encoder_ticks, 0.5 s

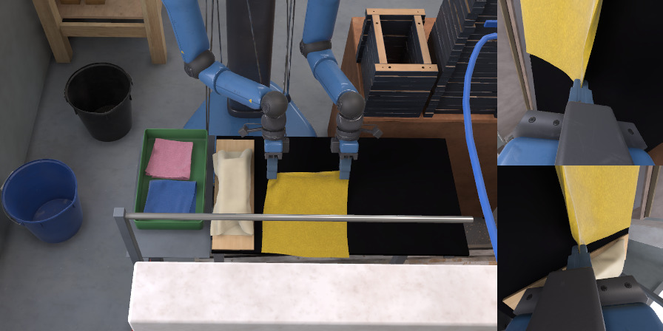R joints -46 7 103 -22 -88 -47, 463 66 55, 51 0 -86, 86 0 51, 3. L joints 14 -11 122 7 -82 -104, 463 282 55, 51 0 -86, -86 1 -51, 2. Torso joints 505. Base. Camera 1361 -18 1542, -53 1 -85, 0 100 1
1521,2125,3223,1800,1045,1512,3,2206,1925,3440,2130,1116,870,2,505,0,0,2048

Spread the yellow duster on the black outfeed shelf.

1489,2091,3229,1848,999,1548,4,2226,1873,3448,2121,1078,848,5,505,0,0,2048
